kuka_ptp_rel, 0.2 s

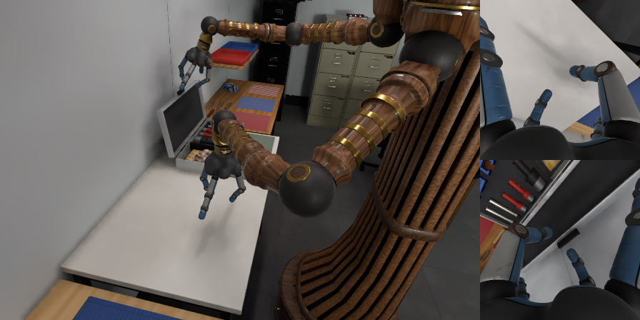R joints 45 78 -82 77 67 -78 31, 898 -344 1184, 34 1 -94, 94 1 34, 50, tips 0 -35 179, 146 0 158, 0 35 179, -146 0 158. L joints 57 63 -104 111 59 -87 47, 583 224 975, 0 0 -100, -98 19 0, 59, tips 0 40 179, 144 0 160, 0 -39 179, -146 0 158. Torso joints 534. Base. Camera 385 1026 1640, 15 -84 -53, -98 -21 6

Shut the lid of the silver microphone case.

R: PTP_REL {A1 -1.40, A2 -0.03, A3 0.34, A4 -2.72, A5 0.04, A6 0.55, A7 -1.29}
R: GRIP(42.9)
R: SET_thumb({thumb_x 0.0, thumb_y 3.2, thumb_z 0.0})
R: SET_middle({middle_x 0.0, middle_y -1.9, middle_z 0.0})
L: GRIP(59.3)
